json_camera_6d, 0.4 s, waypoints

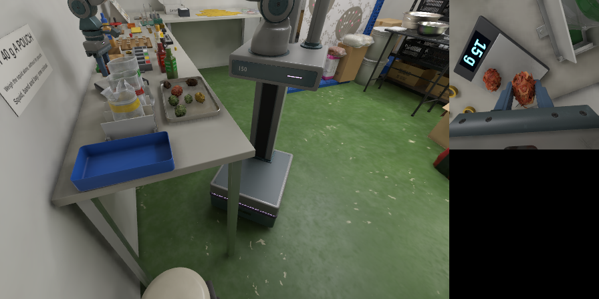R -490 -329 853, -1 75 66, 0 66 -75, 36. Base. Camera 1236, 0 -75 -66
{"arm": {"position": [-0.490, -0.329, 0.853], "rotation": [1.000, 0.007, 0.001, -0.004, 0.663, -0.749], "gripper": 0.036}, "base": [0.000, 0.000, 0.000]}

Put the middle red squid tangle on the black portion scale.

{"arm": {"position": [-0.490, -0.325, 0.857], "rotation": [1.000, 0.005, 0.000, -0.003, 0.663, -0.749], "gripper": 0.032}, "base": [0.000, 0.000, 0.000]}
